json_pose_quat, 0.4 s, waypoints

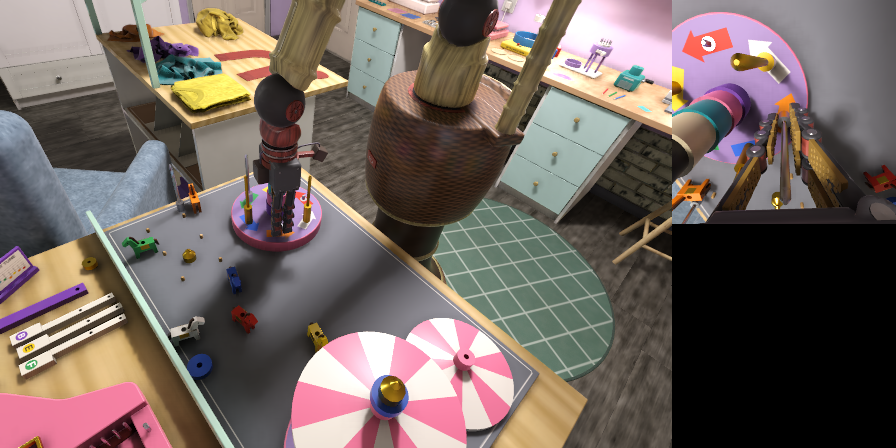R 531 235 67, 0 1 -100, -18 98 1, 15. Camera 638 780 618, -29 -66 -70, -95 29 12
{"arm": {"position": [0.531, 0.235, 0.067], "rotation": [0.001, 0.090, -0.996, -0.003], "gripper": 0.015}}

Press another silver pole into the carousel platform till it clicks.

{"arm": {"position": [0.530, 0.234, 0.066], "rotation": [0.004, 0.084, -0.996, 0.000], "gripper": 0.030}}
